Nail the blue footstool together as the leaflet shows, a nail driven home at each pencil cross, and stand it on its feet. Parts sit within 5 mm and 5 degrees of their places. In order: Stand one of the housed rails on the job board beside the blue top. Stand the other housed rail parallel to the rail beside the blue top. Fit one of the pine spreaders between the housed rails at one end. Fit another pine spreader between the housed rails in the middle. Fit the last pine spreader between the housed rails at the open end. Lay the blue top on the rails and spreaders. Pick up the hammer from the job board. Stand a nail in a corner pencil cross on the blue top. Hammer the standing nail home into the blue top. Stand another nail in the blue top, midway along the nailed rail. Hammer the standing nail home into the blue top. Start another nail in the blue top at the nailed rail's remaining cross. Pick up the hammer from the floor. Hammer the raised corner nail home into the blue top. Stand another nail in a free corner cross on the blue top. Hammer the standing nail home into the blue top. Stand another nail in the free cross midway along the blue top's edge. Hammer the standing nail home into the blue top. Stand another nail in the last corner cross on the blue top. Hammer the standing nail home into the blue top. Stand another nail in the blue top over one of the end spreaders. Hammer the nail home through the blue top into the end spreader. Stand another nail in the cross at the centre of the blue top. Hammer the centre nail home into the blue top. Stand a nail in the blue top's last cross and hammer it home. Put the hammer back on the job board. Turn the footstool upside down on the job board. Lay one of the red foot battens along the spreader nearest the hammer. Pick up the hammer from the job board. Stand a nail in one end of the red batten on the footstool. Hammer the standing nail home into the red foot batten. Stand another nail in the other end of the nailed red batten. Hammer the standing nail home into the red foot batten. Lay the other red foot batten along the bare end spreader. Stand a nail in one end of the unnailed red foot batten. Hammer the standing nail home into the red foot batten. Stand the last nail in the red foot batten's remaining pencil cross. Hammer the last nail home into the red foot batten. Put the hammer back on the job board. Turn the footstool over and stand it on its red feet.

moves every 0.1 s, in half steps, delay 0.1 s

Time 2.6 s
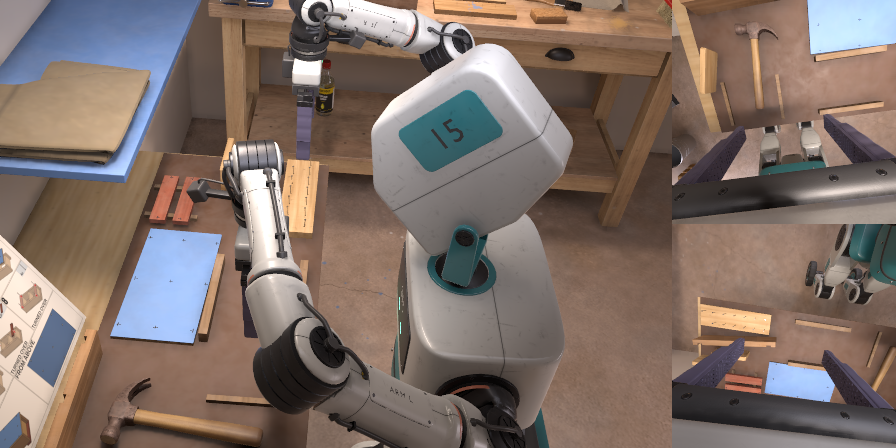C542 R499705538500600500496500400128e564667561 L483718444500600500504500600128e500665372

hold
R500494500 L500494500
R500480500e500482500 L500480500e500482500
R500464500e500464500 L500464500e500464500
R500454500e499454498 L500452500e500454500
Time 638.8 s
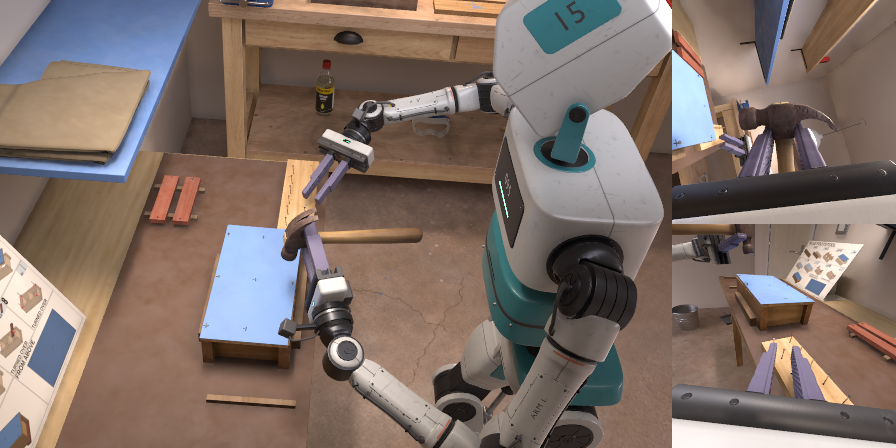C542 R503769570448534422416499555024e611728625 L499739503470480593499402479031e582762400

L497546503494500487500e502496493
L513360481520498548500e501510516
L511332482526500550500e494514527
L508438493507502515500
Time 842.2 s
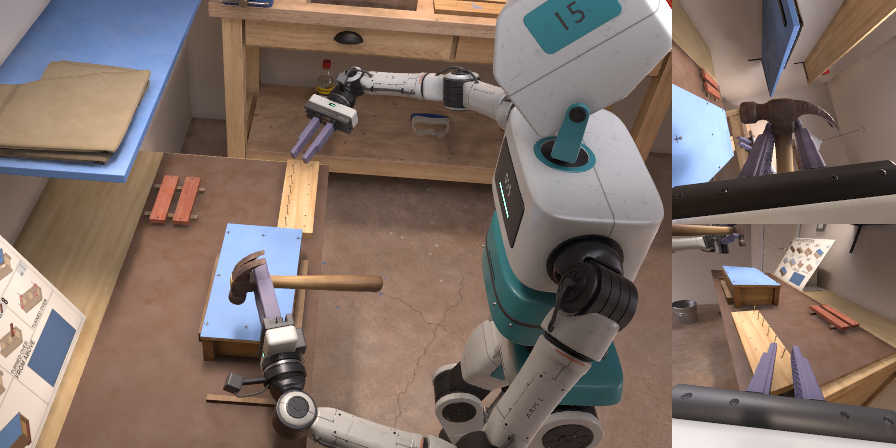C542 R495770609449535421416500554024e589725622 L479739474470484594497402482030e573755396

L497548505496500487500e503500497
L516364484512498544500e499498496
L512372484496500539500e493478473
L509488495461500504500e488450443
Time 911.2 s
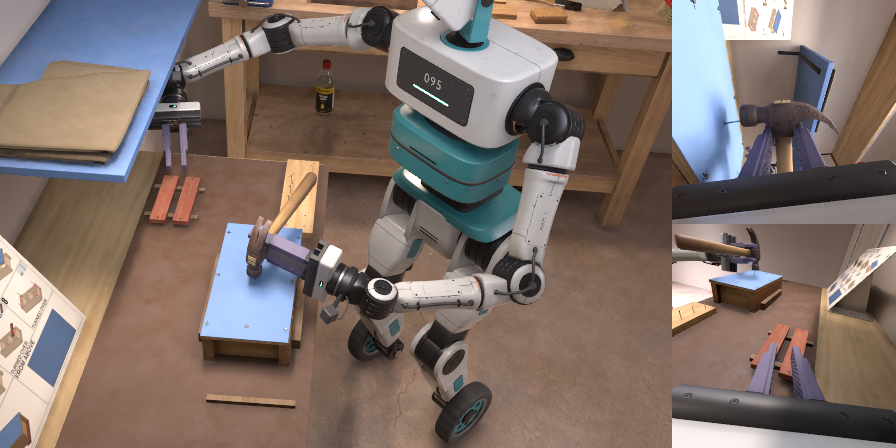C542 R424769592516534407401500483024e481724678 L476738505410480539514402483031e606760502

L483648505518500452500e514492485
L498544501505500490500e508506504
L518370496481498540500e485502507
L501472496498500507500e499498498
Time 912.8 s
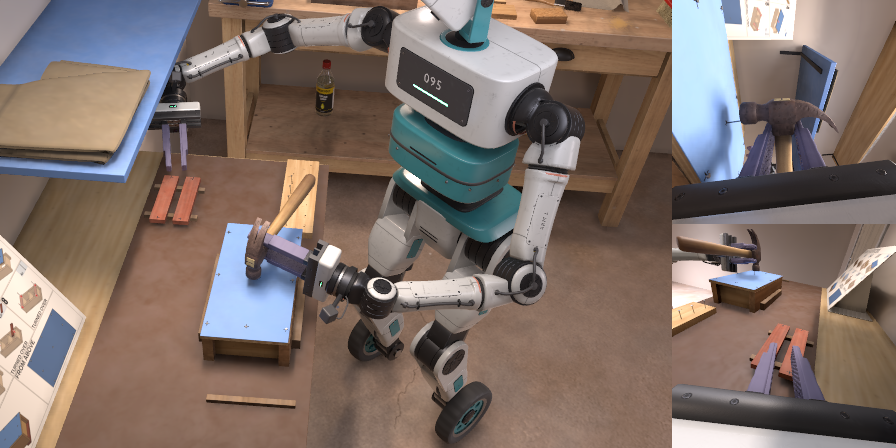C542 R424769592516534407401500483024e481724678 L475738505410480539514403483030e606760502

L482652504520500450500e515492487
L499546498505498490500e506506506
L520368498480498542500e487504511
L499470498497500509500e498500501
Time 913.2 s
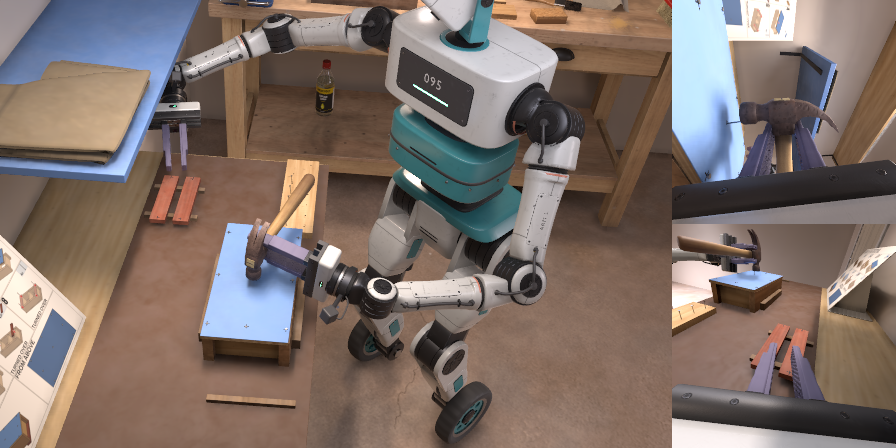C542 R424769592516534407401500483024e481724678 L476738505410480539514402483030e606760502

L480650504518500452500e512492486
L499546498505500490500e506506505
L520368498480500542500e485504511
L501470497499500509500e498502501
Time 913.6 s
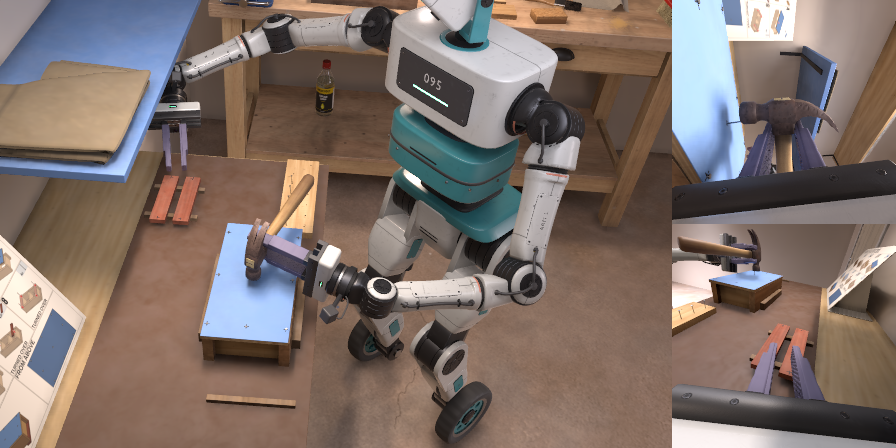C542 R424769592516534407401500483024e481724678 L476738505410480539514402483030e606760502

L482650504520500452500e514492485
L497544499505498490500e506506506
L522354497474498544500e487500504
L521380508467502521500e510468459
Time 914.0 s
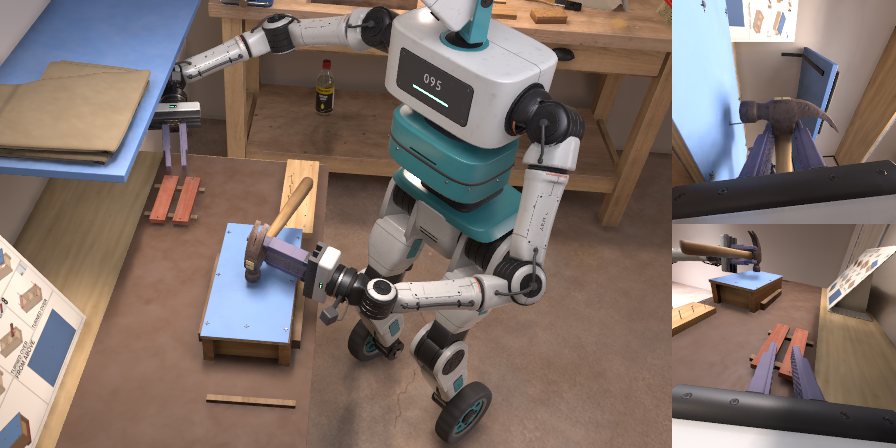C542 R423770591516534407401500483024e481724678 L475738505410480539514402483030e606760502

L513534515471500461500e543430411
L507582502485498459500e538448440
L503534495
L500502500499500496500
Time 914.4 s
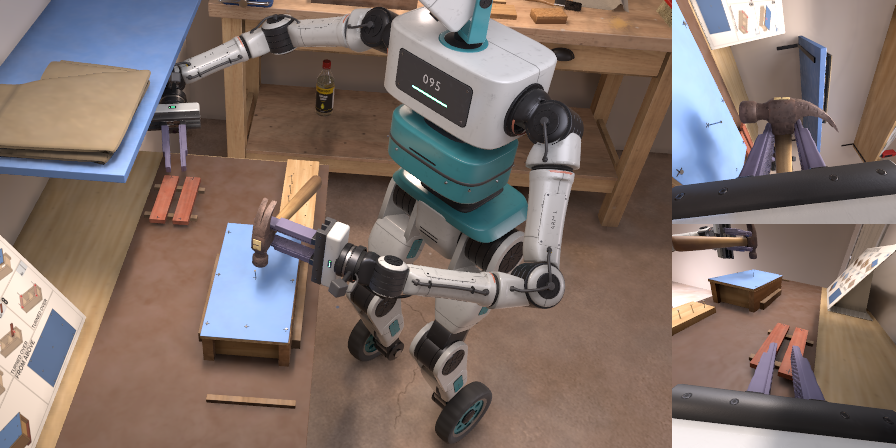C542 R423769591516534407401500483024e481724678 L478737507409499542501400500030e612750490

hold
L502498499
hold
hold
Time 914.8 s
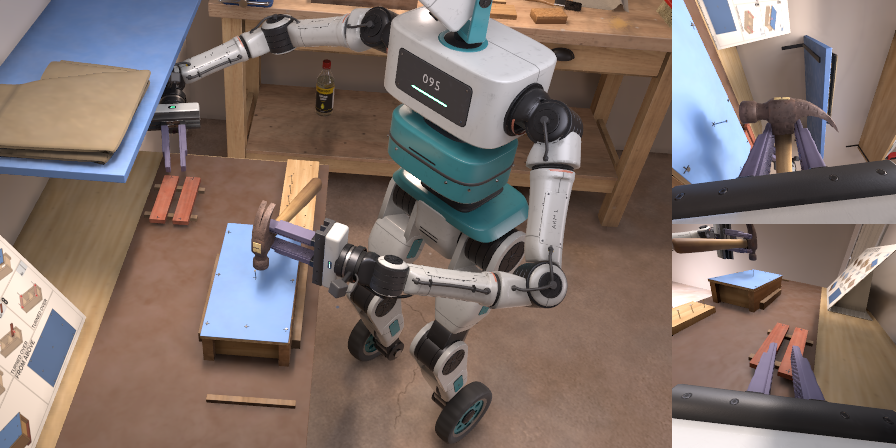C542 R423769592516534407401500483024e481724678 L478737507409500542500400500030e613749489

hold
L501500502
hold
hold
hold
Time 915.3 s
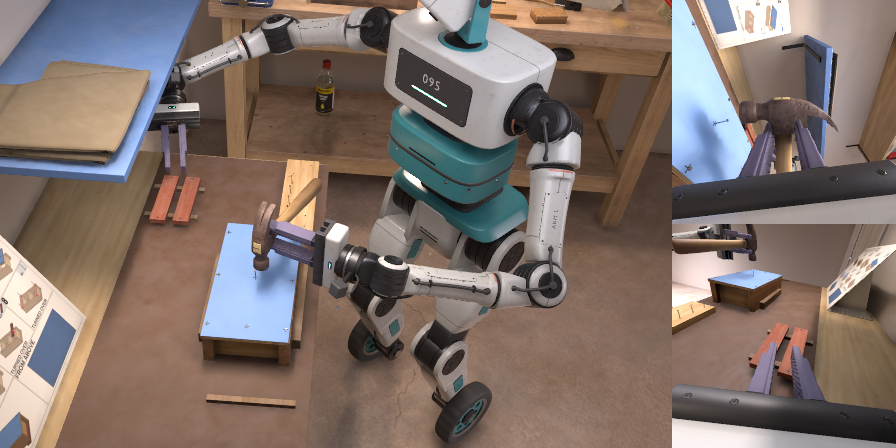C542 R423769592516534407401500483024e481724678 L478737507409500542500400500030e613750489

L566470496457500522500
L626444494413500542500
L628444495396500548500
L594458499396502548500e578494509
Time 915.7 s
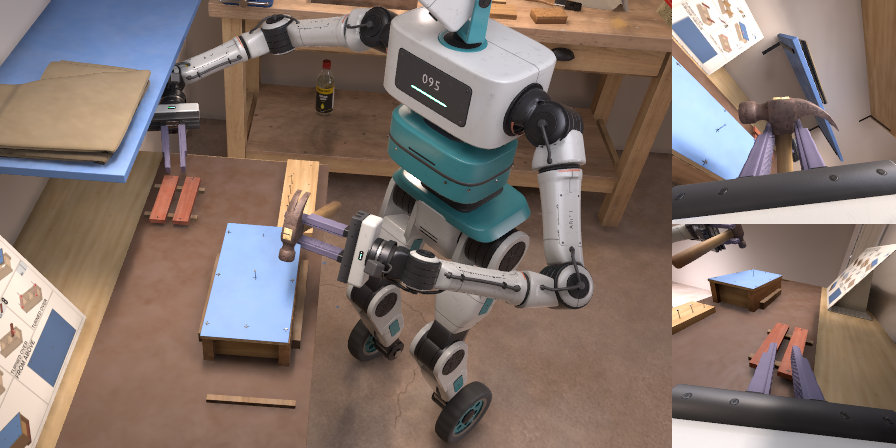C542 R424769592516534407401500483024e481724678 L498729506409500541522416549030e631749489

L571466498396502548500
L562470497403500545500
L539482498440500528500
L513496500480500509511
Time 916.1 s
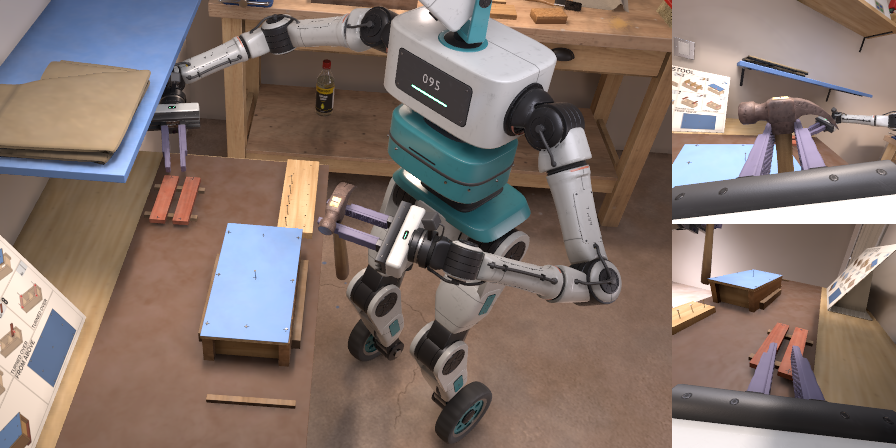C542 R424769592516534407401500483024e481724678 L510724505409500542540471587030e640749492

hold
hold
hold
hold
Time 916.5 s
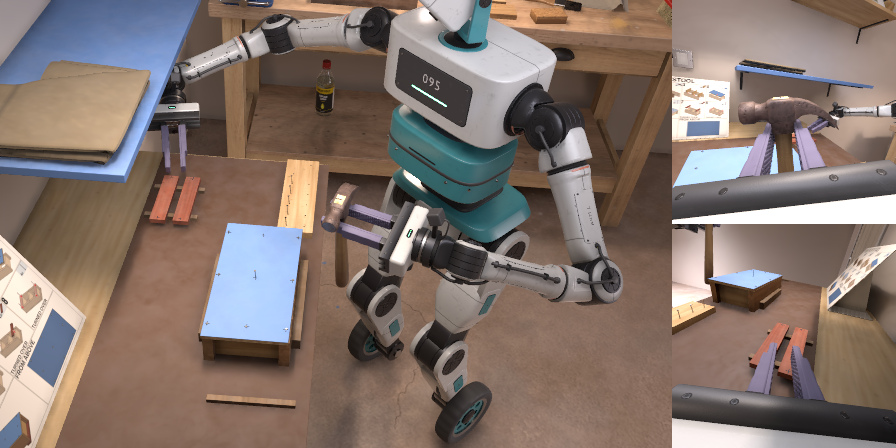C542 R424769592516534407401500483024e481724678 L510724505409500542540472587042e640750492

L500496500
L501496502498500501460
L500496500498500501460
L500498500500500500460
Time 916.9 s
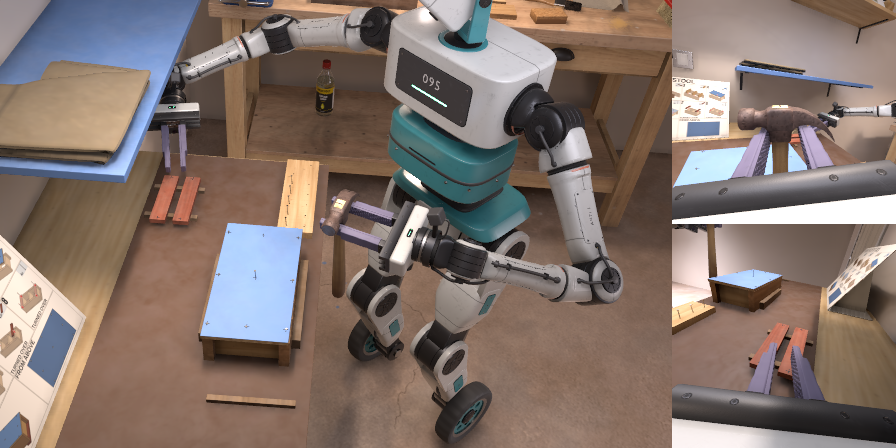C542 R423769592516534407401500483024e481724678 L510724505409500542540473588041e640749492

hold
L501498502501500502461
hold
L496500501508500498500
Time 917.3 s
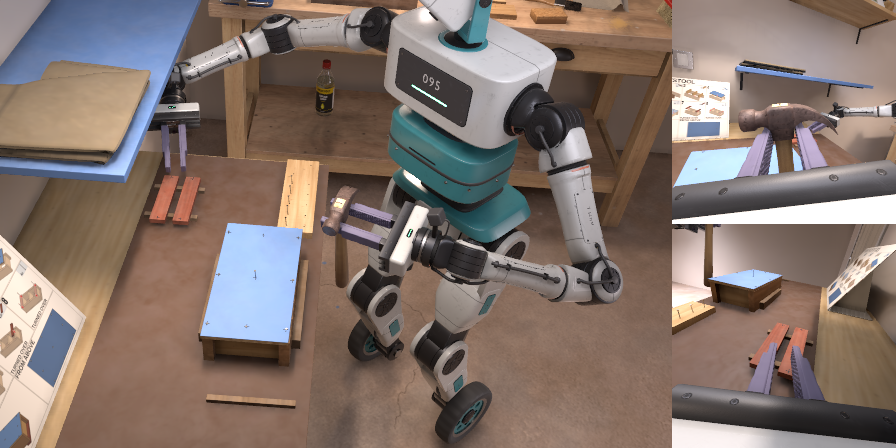C542 R423769592516534407401500483024e481724678 L510724505409500542540473587033e640750493

L473508502544500480500
L448518502582502461500
L432526503599502454500
L419532503603498453500e435494481
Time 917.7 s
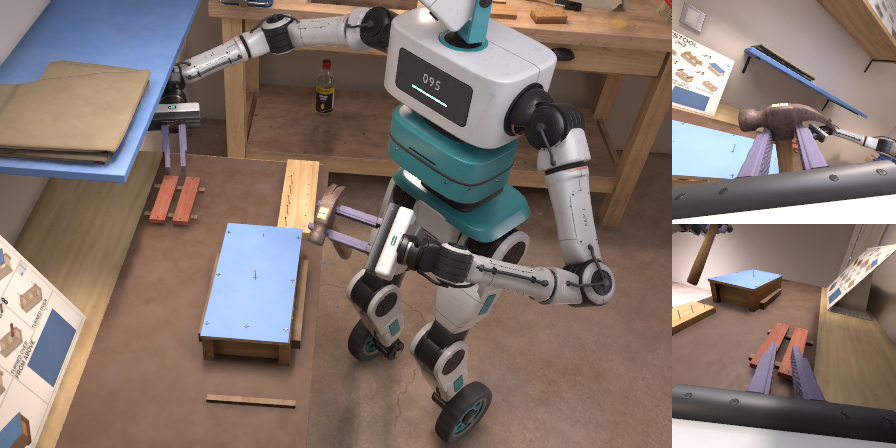C542 R423769592516534407401500483024e481724678 L500728506409500543528425560033e632749490

L390544503603498453500e408500489
L373552505595500457500e385506501
L412536507560500472500e420504506
L470512503
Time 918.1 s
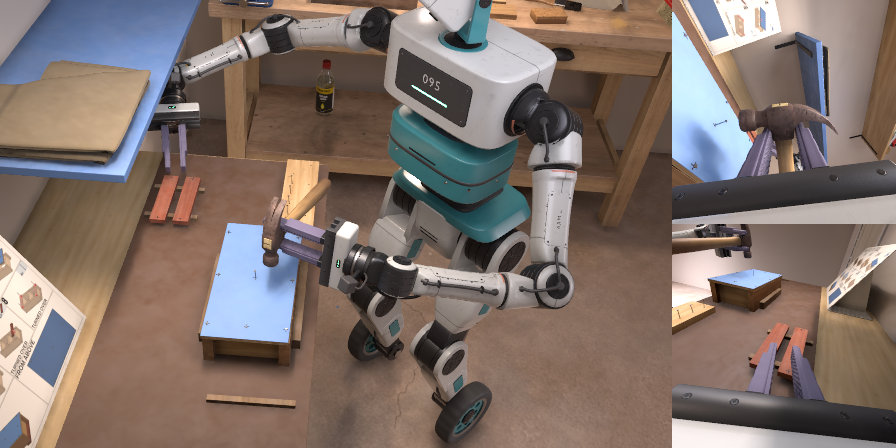C542 R423770592516534407401500483024e481724678 L478738507409499542501400501033e613750489

hold
L504496499500500500500
L498486501502500506500
L499428496510502537500
